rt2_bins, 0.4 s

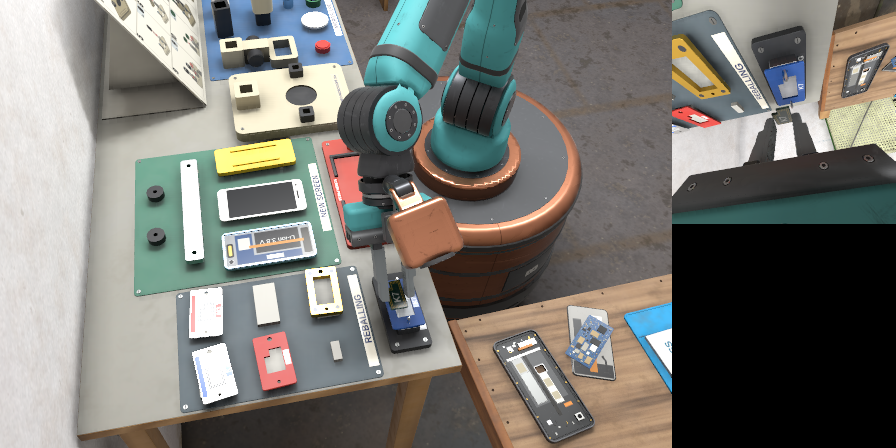R 716 -128 76, 57 22 -79, -36 93 0, 23. Camera 1170 -135 772, -62 -10 -78, -17 99 0

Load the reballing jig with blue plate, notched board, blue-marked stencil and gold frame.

0 125 131 114 128 128 128 209
